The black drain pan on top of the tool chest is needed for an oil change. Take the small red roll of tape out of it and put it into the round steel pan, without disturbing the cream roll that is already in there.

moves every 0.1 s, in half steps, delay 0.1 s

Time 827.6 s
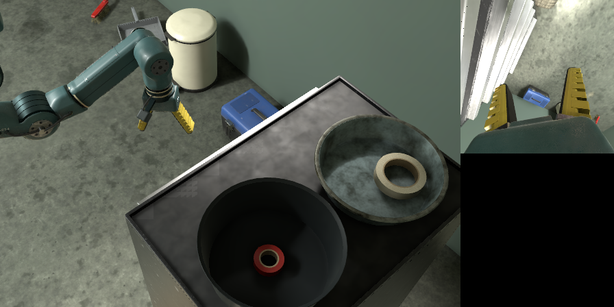C553 R462754460503600496401503511092e393721443

hold
R506496490498498495500
R517488472494494487500
R529480453490490481500
R538472440486488475500
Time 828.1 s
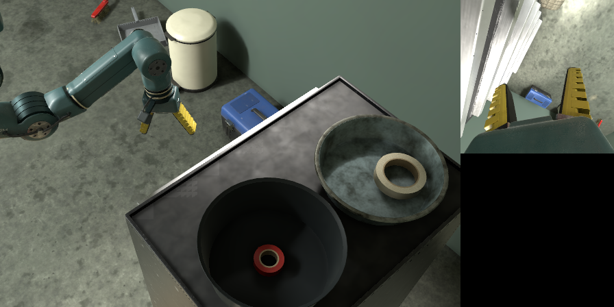C553 R465753456509599494401509508092e392721442

R541462432481488471500
R541454428477488472500
R544446425474488473500
R547440424473488477500
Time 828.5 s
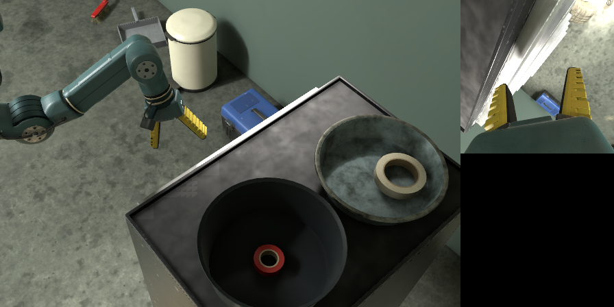C553 R474744442529594482404529496092e391721440

R546434426469490480500
R546430426469492481500
R547428428472492485500
R547426428472492489500
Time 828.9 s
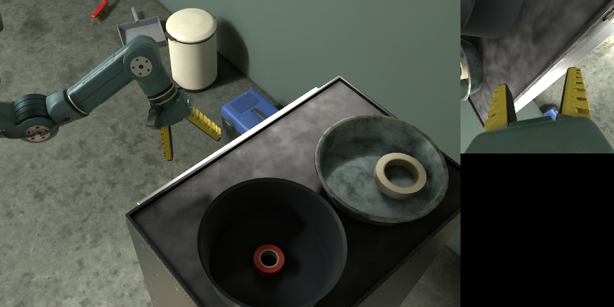C553 R484730425544583466410540482092e394720440

R548426431472490495500
R547428428472490500500
R549432424475488503500
R548440420477484508500
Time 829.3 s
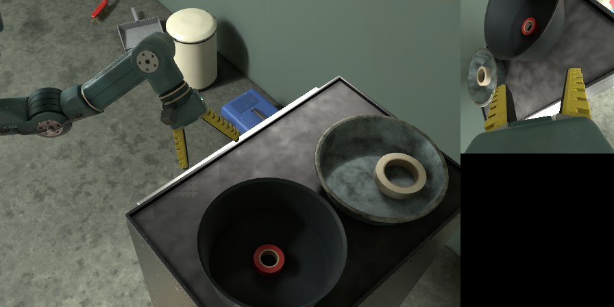C553 R494715410549574454413537468092e403715439

R550452416479480515500
R549466412480476518500
R551488408483476521500
R551510408487476523500
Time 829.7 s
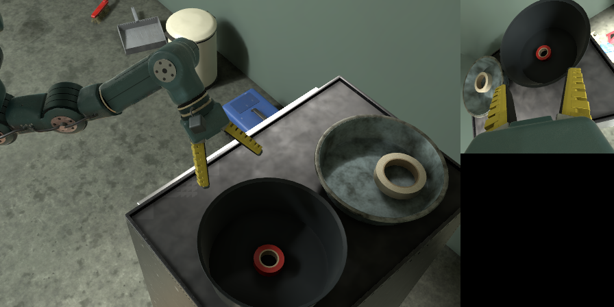C553 R504705391547573451416521450092e416706435

R551532413493478523500
R549552418498484521500
R545568429504490519500
R538580442506496517500
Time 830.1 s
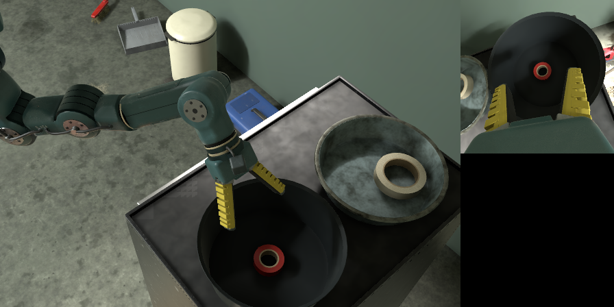C553 R515714373540579454421504438092e427699426

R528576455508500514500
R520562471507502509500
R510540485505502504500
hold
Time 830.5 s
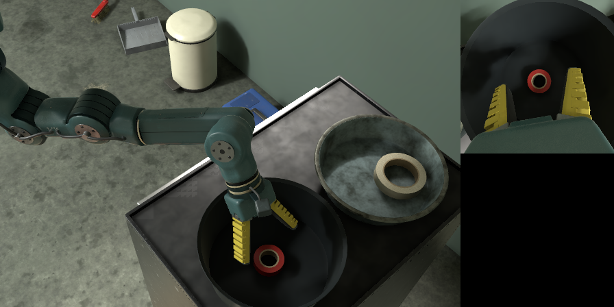C553 R520728364533585458421500438092e435695420

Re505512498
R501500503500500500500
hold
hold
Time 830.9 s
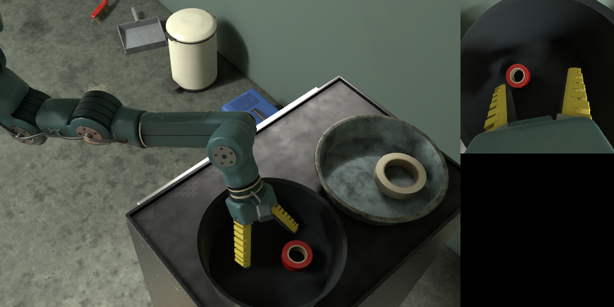C553 R520729364532585458421500439092e436696419

hold
R511504500500492500500
R522510500500484500500
R532514500500478500500
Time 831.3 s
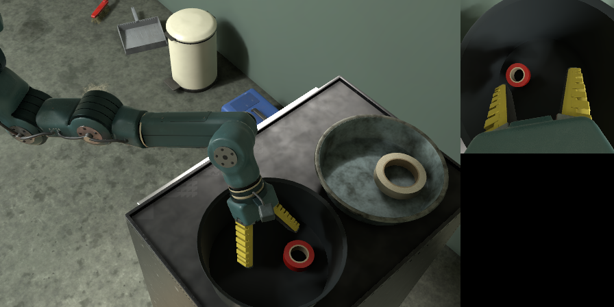C553 R522729364534585459424500436092e436696419

R540518503500472500500
R542518501500470500500
R539516500501470498500
R530514499501476498500
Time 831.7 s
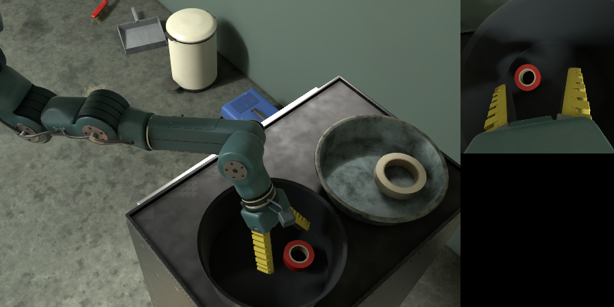C553 R530733364541585467438500422092e440693417

R522510500500484500500
R512504502500492500500
hold
hold
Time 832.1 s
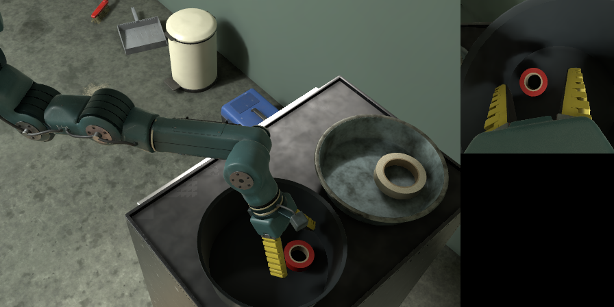C553 R534735364544585472446500416092e442691415

hold
R506516496
R510532495
R508536495
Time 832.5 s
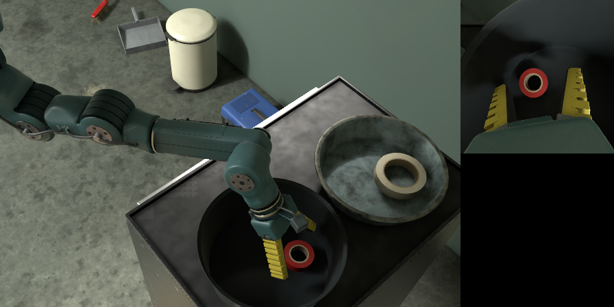C553 R535737364544585472446500416092e443691415

R506530496
R503520499
hold
hold
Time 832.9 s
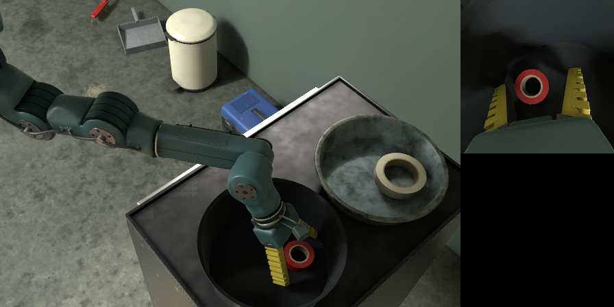C553 R536743363544585472446500416092e444692414

hold
R500500500500498500460
R500500500500498500460
R501500498500500500460
R500500500500500500460
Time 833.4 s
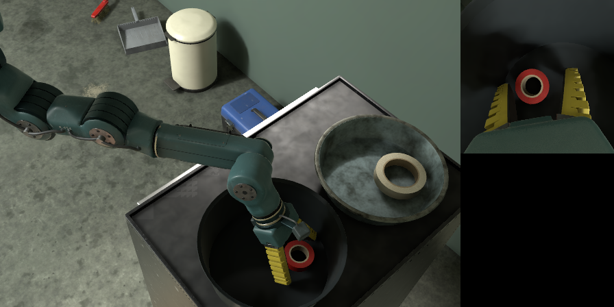C553 R536743363545585472447500415082e444692414

R500500500500500500469
hold
hold
hold
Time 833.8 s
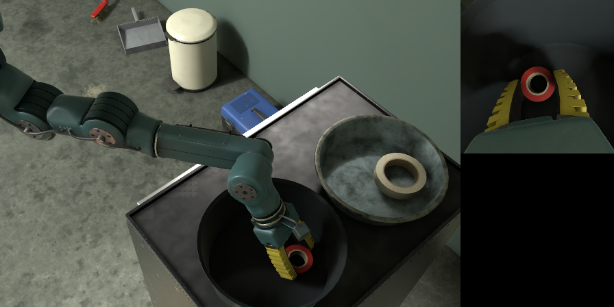C553 R536742363545585472447500415057e444692414

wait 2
R492472499
R479444498500502500500
R462420494500506500500
R443414493500510500500
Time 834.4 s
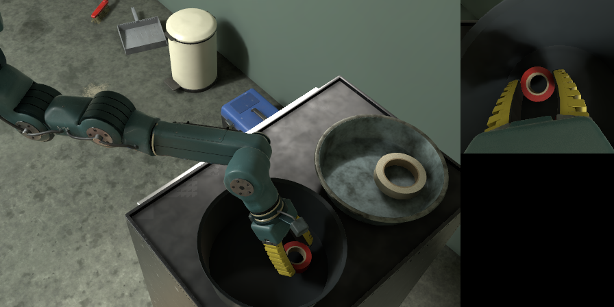C553 R534737363545585472446500416057e442692415

R425416488500512500500
R413428486501512503500
R403438484501512503500
R397448484499512502500
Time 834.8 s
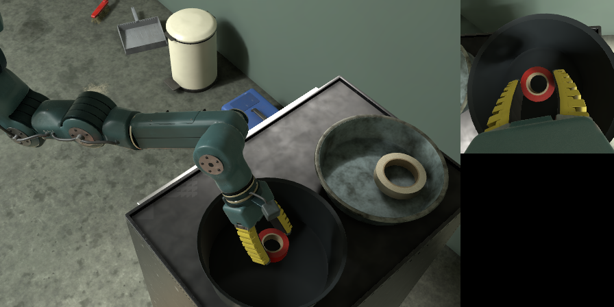C553 R519720361543584468440500420057e433693415

R392460484499512502500
R396468486501512503500
R415478486
R438488489
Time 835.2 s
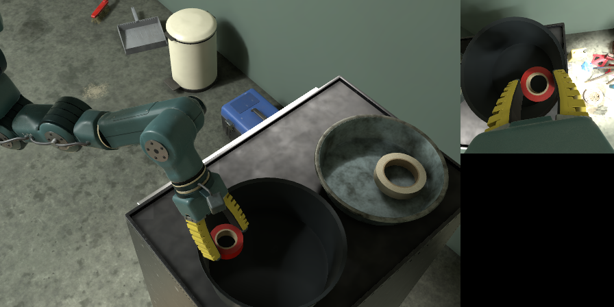C553 R497710358540584465434500425057e421698416

R466496493
R488498498
hold
R500500500
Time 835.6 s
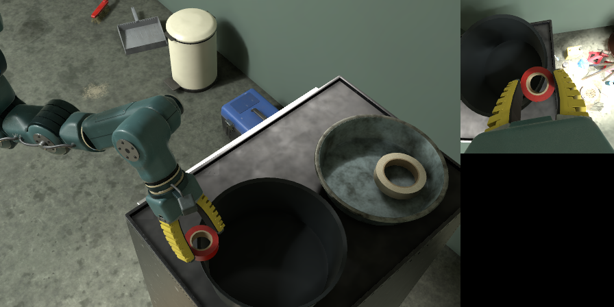C553 R489709357539585465433500426057e416699416

hold
B505500500
B514500500
B524500500
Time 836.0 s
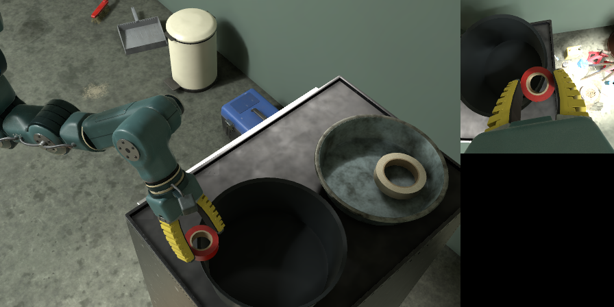C553 R489709357539585465433500426057e417699416

B533500500
B541500500
B549500500
B556501501
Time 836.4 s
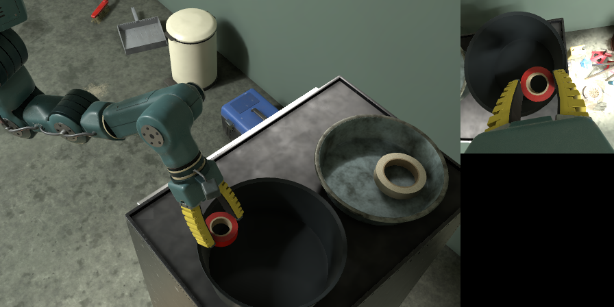C553 R499709365539585465433500426057e427699425

B561501501
B565500500
B568500500
Re505514498 B569500500
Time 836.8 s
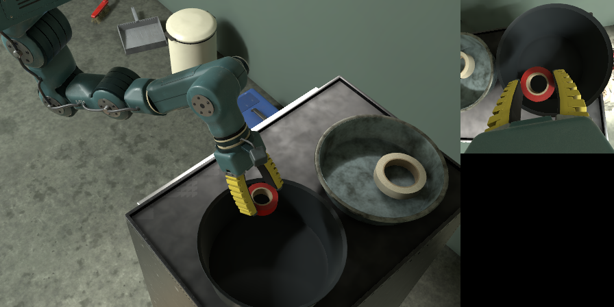C553 R520709382539585465433500426057e447699441

B569500500
B567500500
B564500501
B560500501
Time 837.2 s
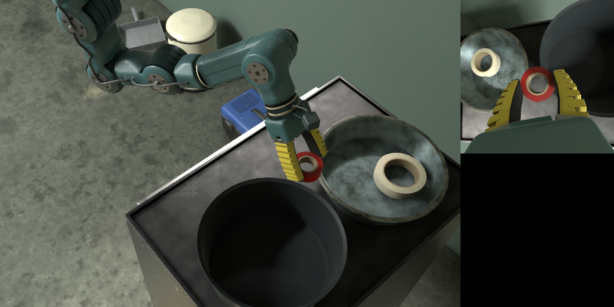C553 R543709400539585465433500426057e471700459

B554501500
B547501500
B539500500
B531499500
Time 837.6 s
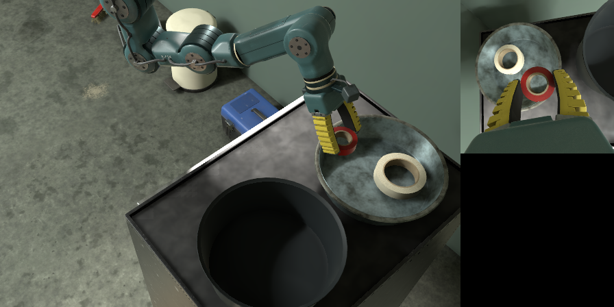C553 R562709416539585465433500426057e490700474

B522500500
B512500500
hold
hold
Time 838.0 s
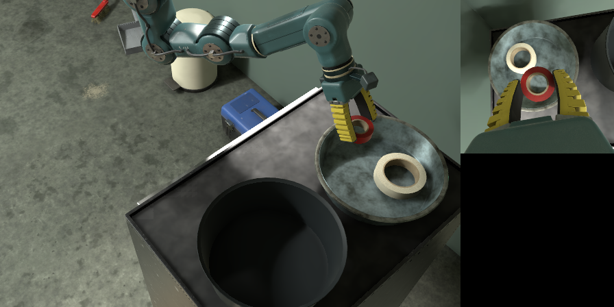C553 R570709422539585465433500426057e498700481

hold
hold
hold
hold
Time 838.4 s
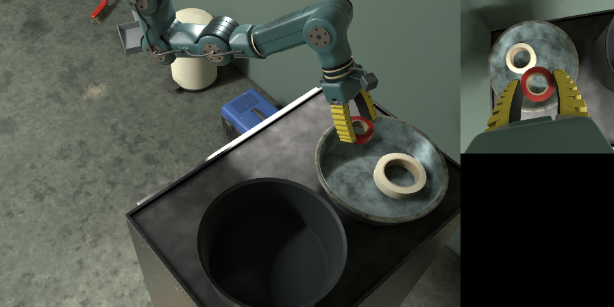C553 R570709421539585465433500426057e498700480

R503528497
R508560495
R509590493
R512602492
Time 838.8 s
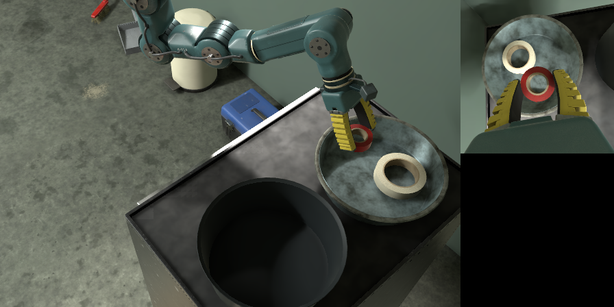C553 R571717421539585465433500426057e497703481

R509604493
R508592497
R503570497
R503546499
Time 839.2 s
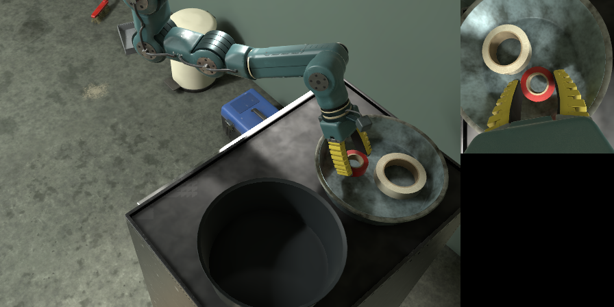C553 R573738419539585465433500426057e494712482

R501522498
hold
hold
R500500500500500500524
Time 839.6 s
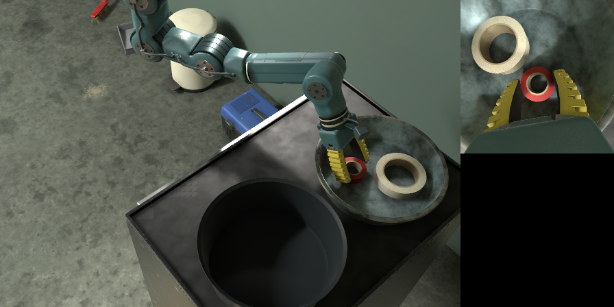C553 R573742419539585465433500426057e493714482

hold
hold
hold
hold
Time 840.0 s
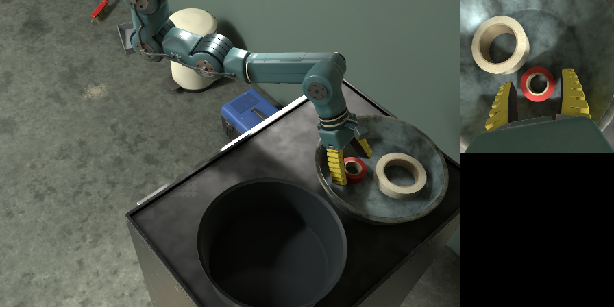C553 R573742419539585465433500426081e493714482

hold
R499496502
R496478505
R491458507
R482438514497500497500
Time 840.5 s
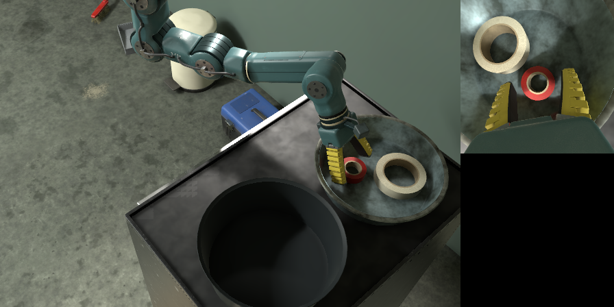C553 R573741420539585465433500426081e493714483

R472428523492500493500
R460426532488502487500
R454430536485502483500
R447440542485500483500
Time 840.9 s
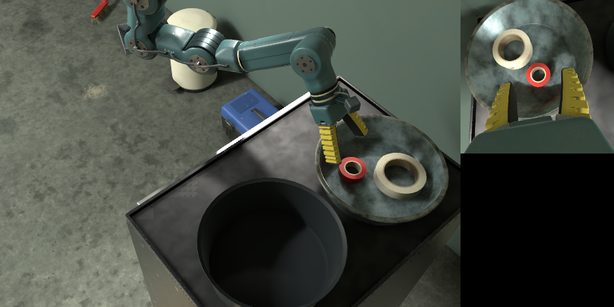C553 R567726424544580460433500426081e487713486

R445450543485500483500
R449464538486500486500
R461476530489500489500
R479488515
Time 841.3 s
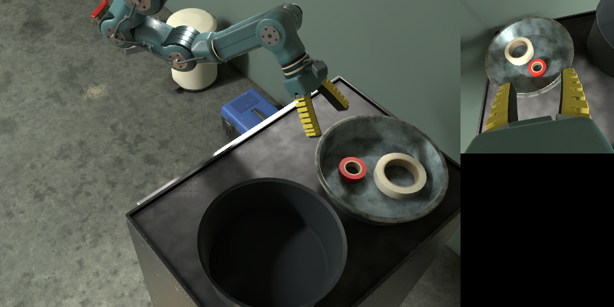C553 R556715433553569451433500426081e473717493

Re522544493
Re530542490
hold
R500500500500500500500
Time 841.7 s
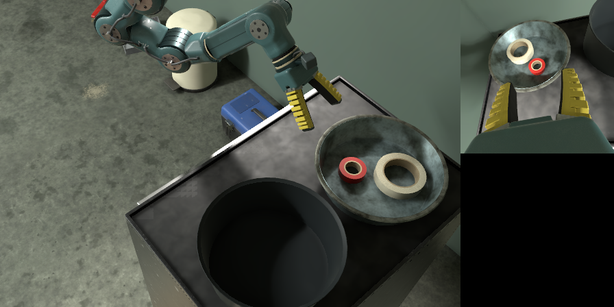C553 R553713435555567450433500426081e470720495

hold
R500500500
hold
hold
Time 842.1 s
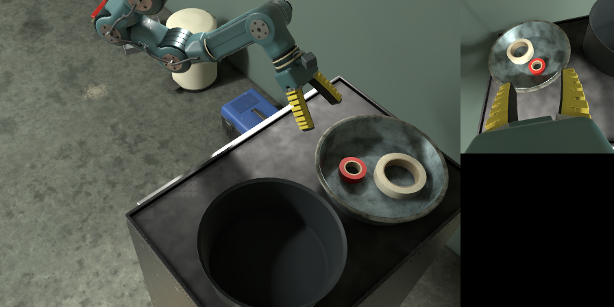C553 R553713435555567450433500426081e470720495

hold
hold
hold
hold
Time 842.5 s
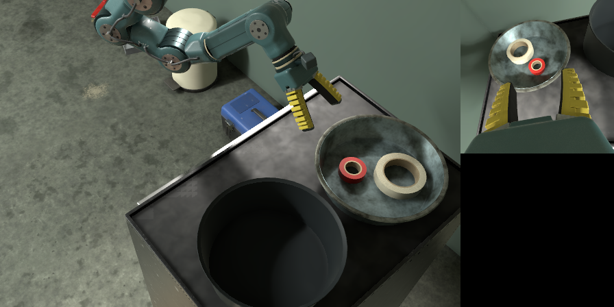C553 R553713435555567450433500426081e470720495

hold
hold
hold
hold
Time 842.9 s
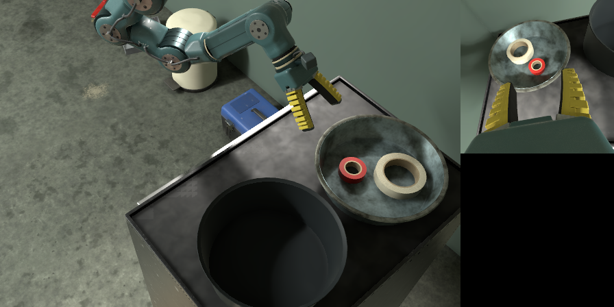C553 R553713435555567450433500426081e470720495

done
